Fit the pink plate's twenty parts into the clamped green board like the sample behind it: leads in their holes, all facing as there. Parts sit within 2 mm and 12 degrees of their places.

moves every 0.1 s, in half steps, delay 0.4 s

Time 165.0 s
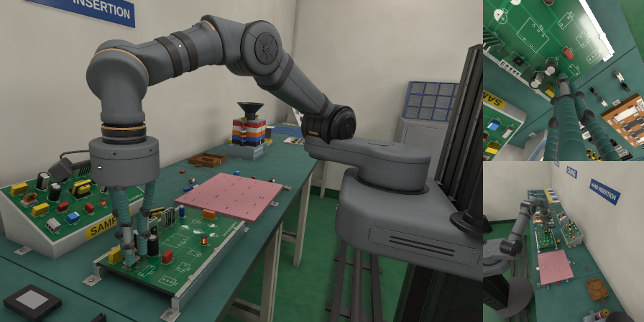C516 R455573353500600501592500462017e502486386

R500506500
hold
hold
hold
R500502500
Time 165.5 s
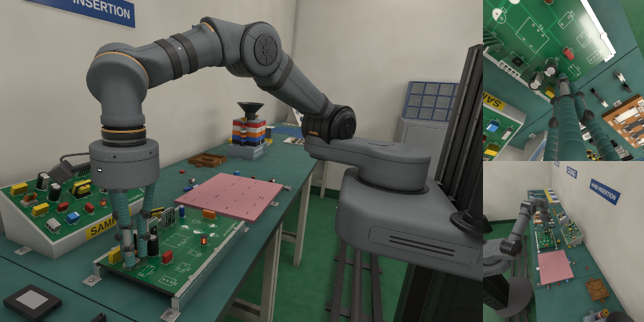C516 R455575353500600501592500462017e502486386

R500504500500500500510
R500502500500500500504
R500502500
hold
R500498500
R500484500
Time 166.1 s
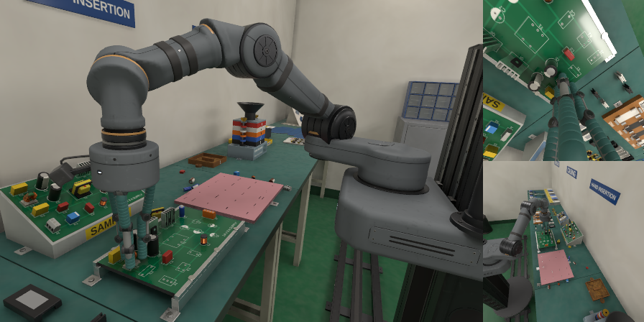C516 R455575353500600501592500462019e502487386

R500468500
R500458500
R498456508
R494456536500496500500
R487462571500494500500
